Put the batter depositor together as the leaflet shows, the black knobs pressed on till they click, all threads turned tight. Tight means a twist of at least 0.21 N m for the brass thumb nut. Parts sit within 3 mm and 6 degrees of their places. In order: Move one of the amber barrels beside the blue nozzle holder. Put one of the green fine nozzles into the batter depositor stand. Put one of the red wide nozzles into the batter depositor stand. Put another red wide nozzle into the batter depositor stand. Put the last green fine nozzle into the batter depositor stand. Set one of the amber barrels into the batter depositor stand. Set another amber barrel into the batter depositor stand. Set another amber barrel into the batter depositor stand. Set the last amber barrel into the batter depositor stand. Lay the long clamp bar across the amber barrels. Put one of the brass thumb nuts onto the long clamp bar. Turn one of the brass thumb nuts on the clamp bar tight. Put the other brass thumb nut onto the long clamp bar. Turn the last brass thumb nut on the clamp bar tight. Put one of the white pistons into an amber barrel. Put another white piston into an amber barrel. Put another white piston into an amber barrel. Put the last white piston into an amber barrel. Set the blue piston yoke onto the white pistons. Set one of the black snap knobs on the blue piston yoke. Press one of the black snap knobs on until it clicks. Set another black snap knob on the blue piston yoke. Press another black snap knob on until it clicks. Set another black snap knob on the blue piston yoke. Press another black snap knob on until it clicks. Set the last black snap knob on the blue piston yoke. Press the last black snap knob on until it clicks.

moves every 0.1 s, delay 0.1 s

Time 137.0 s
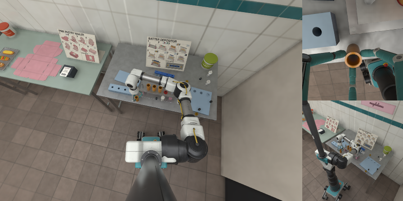C569 R463756356500600500565500424033t500478700i521512699m480511699e550680337 E500569

Rt500509497i488493496m511493496
Ri487492496m511492496
Rt500510497i486492496m513491496
hold
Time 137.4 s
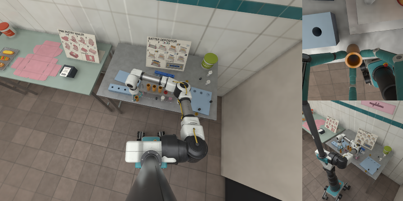C569 R463756356500600500565500424031t500480699i520512699m482511699e550680337 E500569

Rt500511497
Ri486491495
R500496498
R500490498
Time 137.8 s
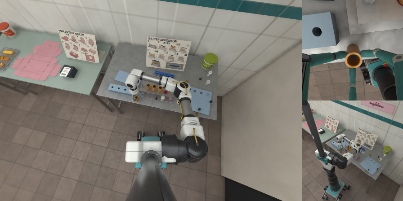C569 R463756356500600500565500424030t500480699i520512699m482511699e550680337 E500569

R507482494501500499500
R519476486
R533473478
R546474471
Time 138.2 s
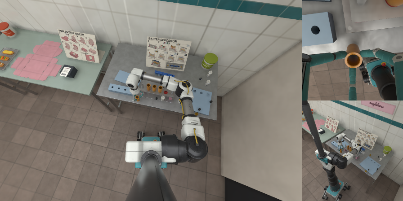C569 R467751354500600501565500424030t500480699i520512699m482511699e553678337 E500569

R554474469m514492495
R559474472t500512496i483490494m516491494
R561472479t500514495i481489493m518489493
R562470488t500515496i480488493m519488493
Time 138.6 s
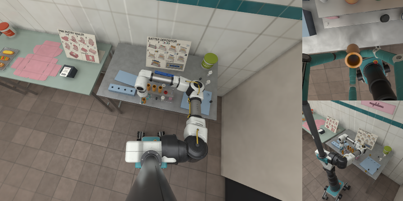C569 R484743345500600502565501424030t500480698i520512699m482511699e570675335 E500569

R562468497t500515495i479488492m520488492
R562468507
R560468516t500513496i481489493m518489493
R556468525t500509498i485491495m513492495
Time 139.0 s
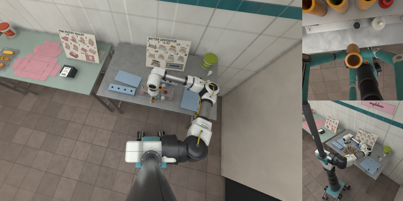C569 R505733345500600501565501424030t500481698i520512699m482511699e589670330 E500569

R553470534
R549472542
R543484544t500510497i485492495
R536501542499500499500
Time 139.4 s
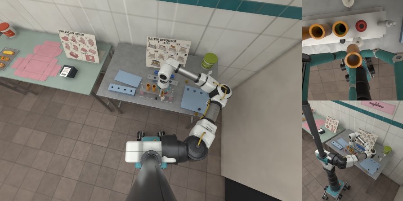C569 R522724356500600501565500424030t500480699i520512699m482511699e602664323 E500569

R526515533499500498500
R516520522
R507516512
hold
